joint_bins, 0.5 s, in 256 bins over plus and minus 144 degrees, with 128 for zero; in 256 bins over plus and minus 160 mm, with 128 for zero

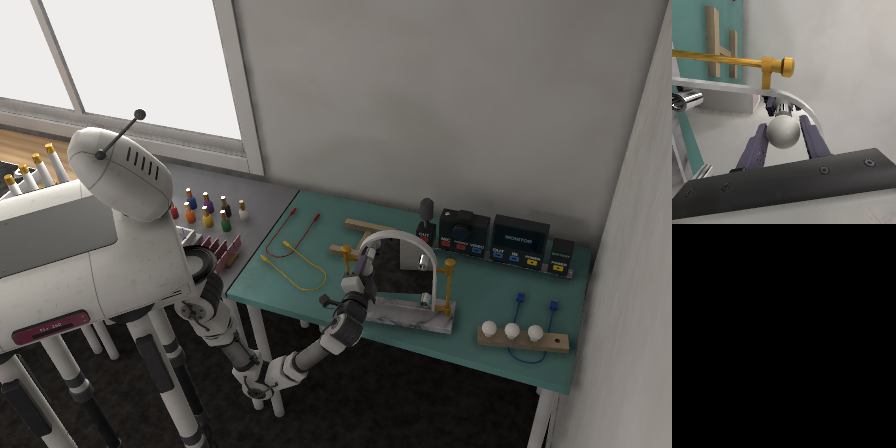R joints 25 10 5 129 -96 87 -150, 684 -2 236, 60 80 0, -27 20 94, 43. Torso joints 613. Base. Camera 252 -1094 1415, 23 72 -66, 93 -37 -8

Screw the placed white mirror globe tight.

128 128 128 128 128 128 130 77 128 128 128 128
